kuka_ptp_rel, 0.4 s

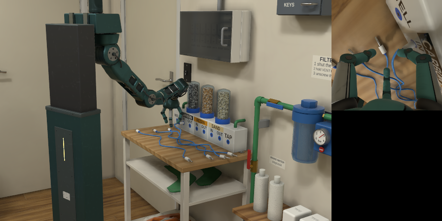R joints 6 40 65 44 -101 89, 607 28 58, 13 5 -99, 5 -100 -5, 58, tips 0 -38 153, 32 18 152, -33 19 152. Torso joints 636. Base. Camera -1212 -1376 662, 76 61 -23, 62 -78 0

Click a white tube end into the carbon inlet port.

PTP_REL {A1 0.51, A2 -1.54, A3 6.45, A4 1.67, A5 -3.92, A6 2.55}
GRIP(58.2)
SET_base({forward 0.1, left 0.0, turn_left 0.16})
